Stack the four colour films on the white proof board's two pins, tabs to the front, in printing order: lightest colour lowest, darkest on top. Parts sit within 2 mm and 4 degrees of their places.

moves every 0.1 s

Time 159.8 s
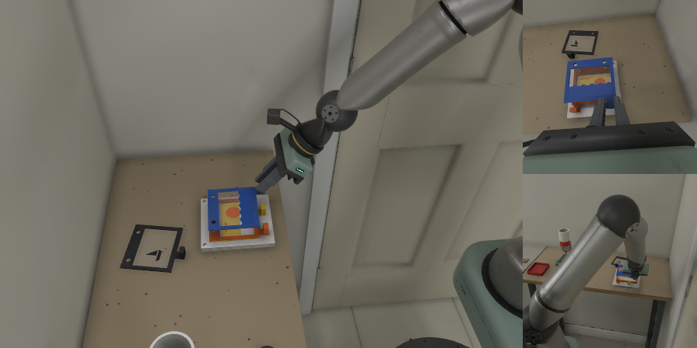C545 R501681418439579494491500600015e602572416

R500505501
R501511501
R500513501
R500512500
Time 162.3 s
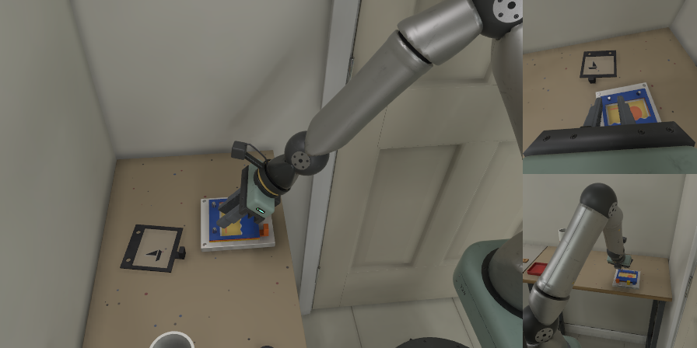C545 R480682396433574502504501600027e580571395

R465507470501505503506
R469514479501504502500
R474519489500502502505
R479520496500501501500
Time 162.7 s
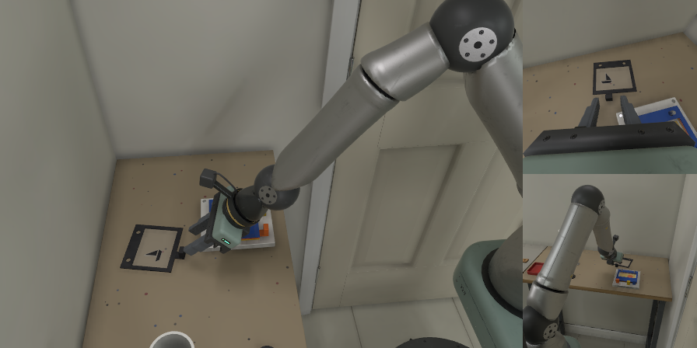C545 R466688386430571506509500600038e566577385

R485517501
R491511500
R495506501
R497503500
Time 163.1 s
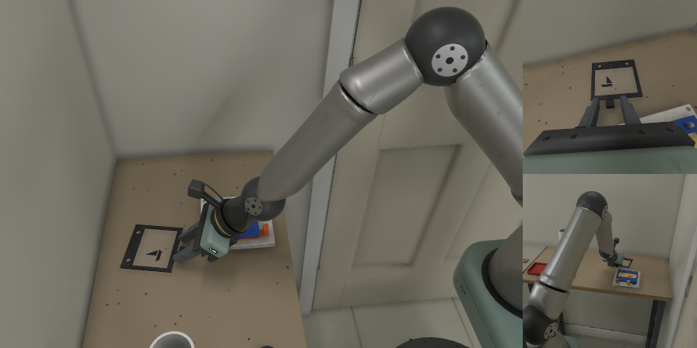C545 R462693386430571507510500600038e561582385

R499502500500500500503
hold
hold
hold
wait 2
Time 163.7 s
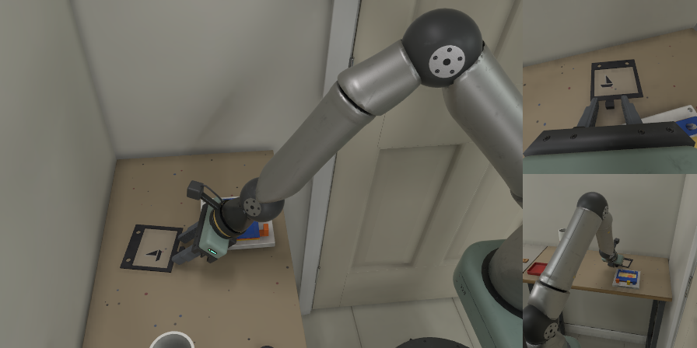C545 R461693386430571507510500599041e560582385

R500500500500500500460
hold
hold
hold
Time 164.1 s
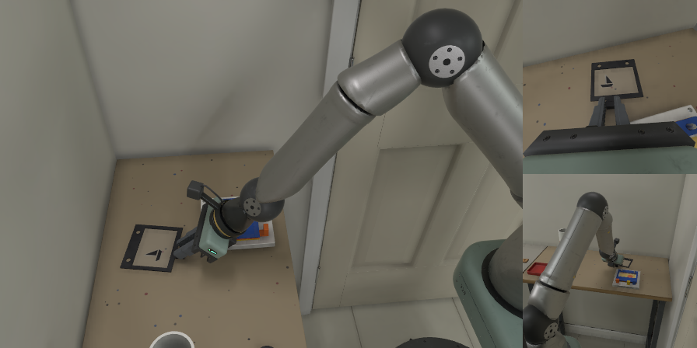C545 R461693386430571507510500599015e560582385

R500497500
R500491500
R500482500
R501472501
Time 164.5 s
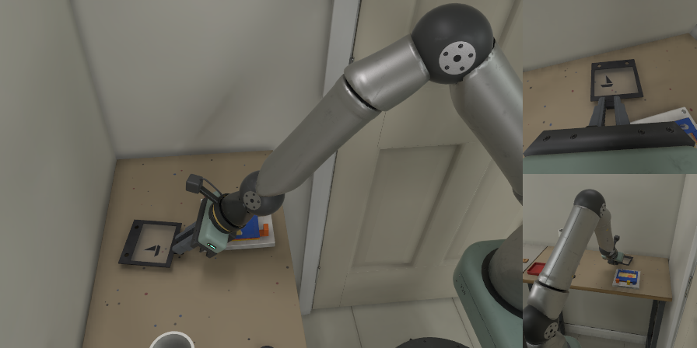C545 R461688386430571507510500600015e562580384

R507467505500499500500
R516470510500497500500
R525479517500496500500
R533489523500494500500
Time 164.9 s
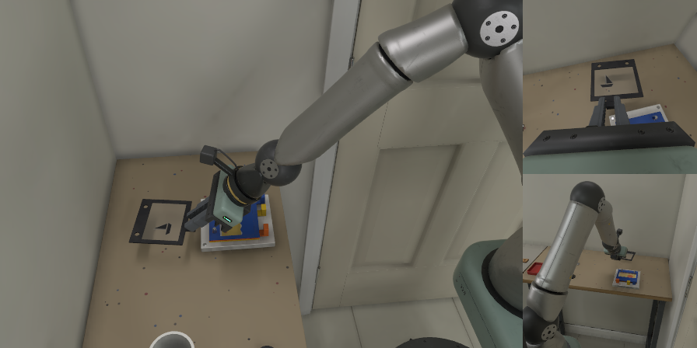C545 R470677391430571504505500600015e574572387

R538495526500493500500
R540497528499493500500
R539498526499493500500
R537499525500494500500
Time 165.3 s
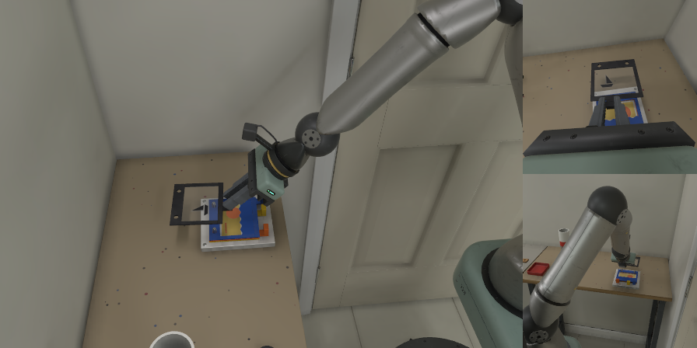C545 R487675403430571497495500600015e591570406

R530502520500495500500
R520508513499496500500
R511511508
R504511503
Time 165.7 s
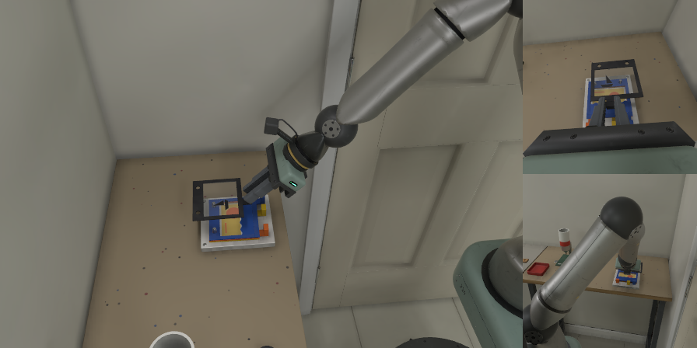C545 R495678408430571493491500600015e601573417

R501509501
R500506500
hold
R500501500
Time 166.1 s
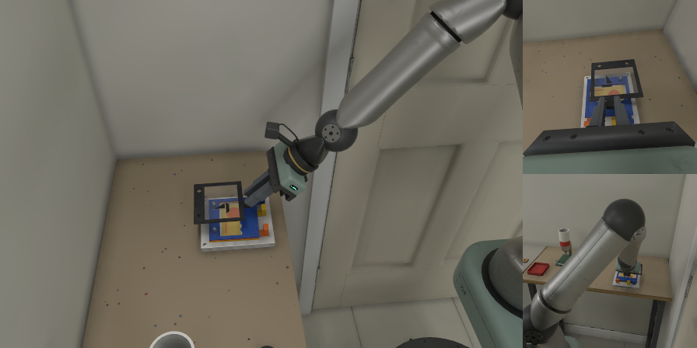C545 R495681408430571493491500600015e600575419

hold
hold
hold
R505501497
R510502494
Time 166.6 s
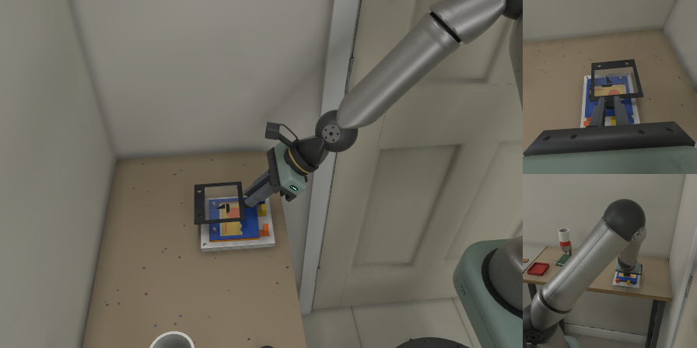C545 R496681408430571493491500600015e600574419

R516503491
R518506491e505495495
R513509493e499499497
R505512496e495504503
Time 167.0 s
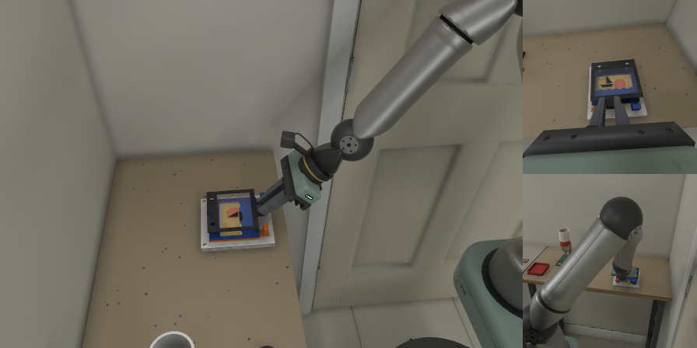C545 R502683405430571494491500600015e602573417

R501512499e494506506
R500509500e494505505
R500506500e496503503
R499503500e498502502
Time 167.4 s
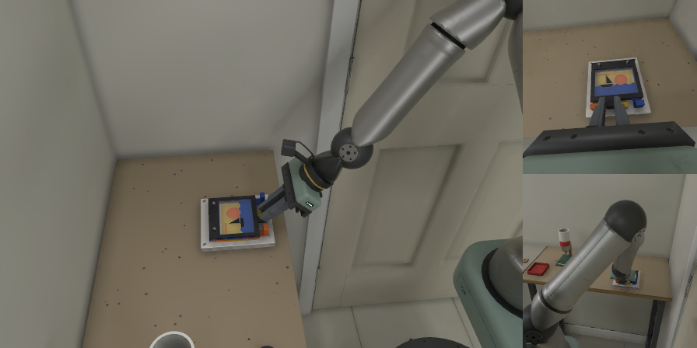C545 R503687404430571493491500600015e599575419

Re499501501
hold
hold
R500500500
hold
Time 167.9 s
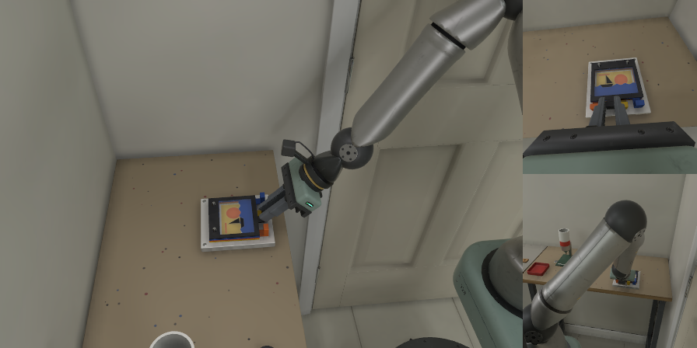C545 R503687404430571493491500600015e599575419

hold
hold
R500500500500500500510
hold
R500499500
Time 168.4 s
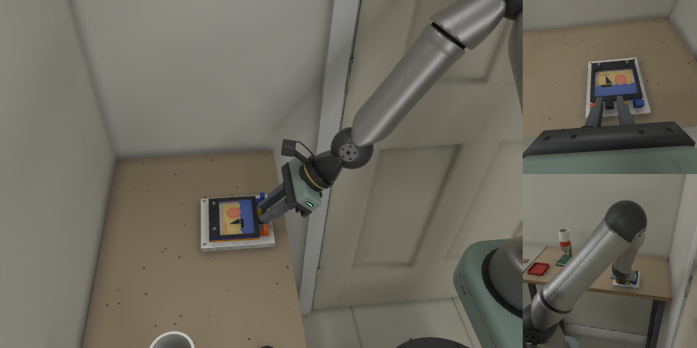C545 R503687405430571493491500600025e600575420

R502494500
R506487500
R510476501501500500492
R514467501
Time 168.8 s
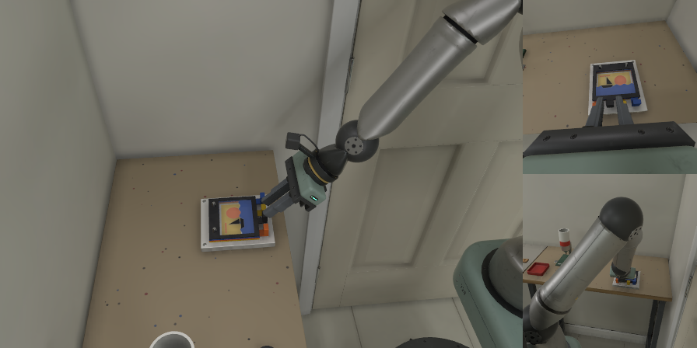C545 R505681405430571494491500600017e605571416

R518461501
R519461503499500500508
R516467502
R511476501500500500524
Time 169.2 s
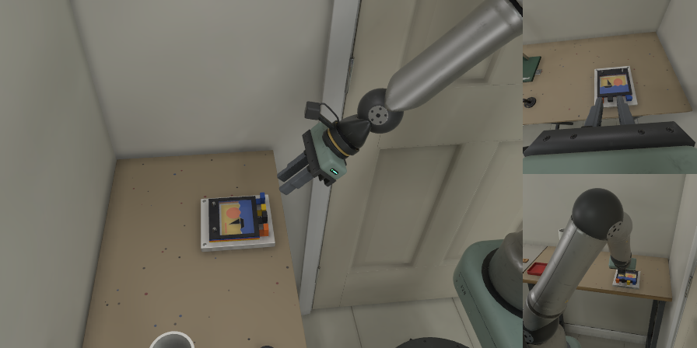C545 R513665405430571494491500600025e622565409

R507485500
R504491500500500500521
R502495501
hold
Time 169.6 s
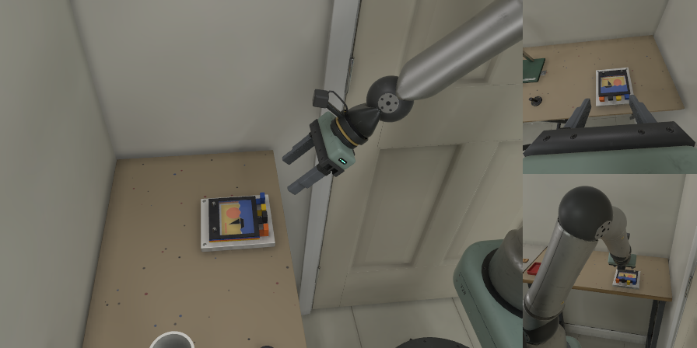C545 R515661405430572494492499600070e627563406

R500499500
hold
hold
hold
